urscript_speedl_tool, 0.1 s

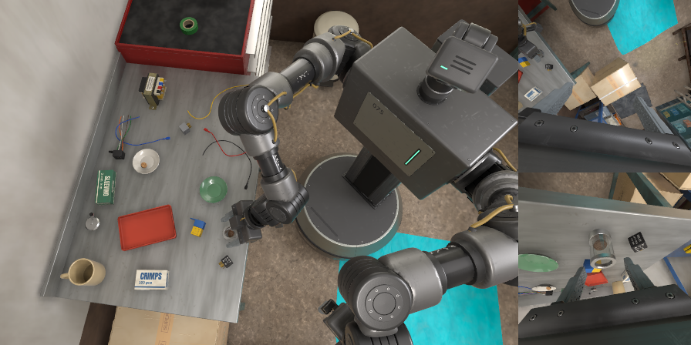R -109 1064 198, -60 79 -15, 24 0 -97, 68. L 149 745 -55, 0 100 0, 64 0 -77, 110. Base. Camera 1135, -2 94 34, 100 2 0

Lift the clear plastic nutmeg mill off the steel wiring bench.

speedl(in_tool([0.033, 0.000, 0.043, 0.00, 0.00, 0.00]), a=5) # right
rq_move(97) # right
speedl(in_tool([0.000, 0.000, 0.000, 0.00, 0.00, 0.00]), a=5) # left
rq_move(0) # left
set_base([0.000, 0.000, 0.00])
